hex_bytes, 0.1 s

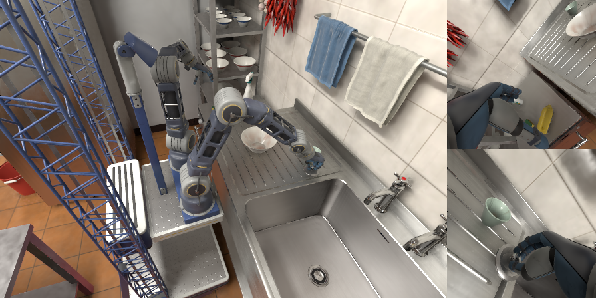R 394 777 720, 5 100 1, 98 -6 17, 12, tips 13 28 104, 20 53 105, 5 52 105, -8 34 49. L -119 606 1219, 0 100 0, -94 0 -33, 81, tips 13 10 103, 18 -89 104, 3 -89 105, -11 -90 102. Camera 1725, -1 68 74, 100 1 0

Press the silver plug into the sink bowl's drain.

7057DA7CF8087FC856FFF80080080080080080080080080080080D7EC7FF8047FF800800800000800800800800800800800800800800800800
